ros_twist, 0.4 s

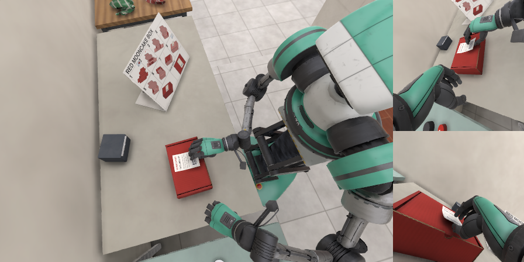R 498 -14 877, 67 -3 -74, 74 -6 67, 17, tips 15 31 124, 21 63 126, 4 63 125, -13 64 121, -27 66 109. L 455 223 938, 1 1 -100, -64 76 0, 30, tips 15 -25 125, 21 -69 125, 4 -69 125, -12 -70 121, -27 -72 109. Base. Camera 518 201 1639, -7 -40 -91, -97 23 -3

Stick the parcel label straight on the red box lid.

right_twist: {linear: {x: 0.012, y: -0.001, z: -0.004}, angular: {x: -0.03, y: 0.63, z: 0.16}}
right_gripper: {position: 0.026}
right_thumb: {thumb_x: -0.001, thumb_y: -0.006, thumb_z: 0.002}
right_index: {index_x: 0.000, index_y: 0.000, index_z: 0.000}
right_middle: {middle_x: 0.000, middle_y: 0.000, middle_z: 0.000}
right_ring: {ring_x: 0.000, ring_y: 0.000, ring_z: 0.000}
right_little: {little_x: 0.000, little_y: 0.000, little_z: 0.000}
left_twist: {linear: {x: 0.000, y: 0.000, z: 0.000}, angular: {x: 0.00, y: 0.00, z: 0.00}}
left_gripper: {position: 0.030}
left_thumb: {thumb_x: 0.000, thumb_y: 0.000, thumb_z: 0.000}
left_index: {index_x: 0.000, index_y: 0.000, index_z: 0.000}
left_middle: {middle_x: 0.000, middle_y: 0.000, middle_z: 0.000}
left_ring: {ring_x: 0.000, ring_y: 0.000, ring_z: 0.000}
left_little: {little_x: 0.000, little_y: 0.000, little_z: 0.000}
cmd_vel: {linear: {x: 0.000, y: 0.000}, angular: {z: 0.000}}
